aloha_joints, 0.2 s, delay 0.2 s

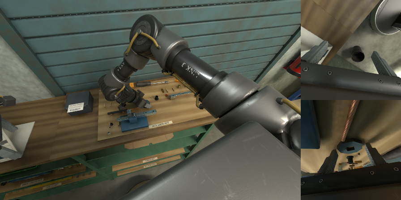R joints 101 -6 -141 89 -73 4 75, 543 -212 29, 15 -56 -82, 96 26 0, 69. L joints 125 40 -127 118 -66 18 -94, 470 303 191, 0 0 -100, -97 -23 0, 110. Torso joints 754. Base. Head -27 50. Camera 120 -35 595, 57 -29 -77, -45 -89 0
[2.190, 0.698, -2.215, 2.062, -1.159, 0.309, -1.636, 1.00, 1.755, -0.098, -2.452, 1.556, -1.278, 0.063, 1.314, 0.63, 0.754, 0.000, 0.000, 0.000, -0.469, 0.871]

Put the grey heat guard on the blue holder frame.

[2.190, 0.698, -2.215, 2.061, -1.159, 0.310, -1.637, 1.00, 1.747, -0.096, -2.457, 1.552, -1.274, 0.053, 1.313, 0.27, 0.754, 0.000, 0.000, 0.000, -0.468, 0.871]
